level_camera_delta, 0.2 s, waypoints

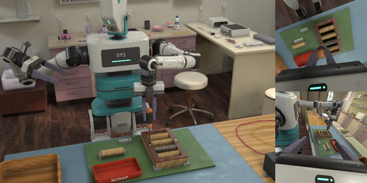R -385 573 1434, 91 40 -13, -11 -7 -99, 128. L 34 718 1280, 0 100 0, 100 0 7, 30. Base. Camera 927, -1 42 91, 100 3 0

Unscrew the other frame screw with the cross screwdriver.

R500501500500500500500 L501504499499447501470 B500500500
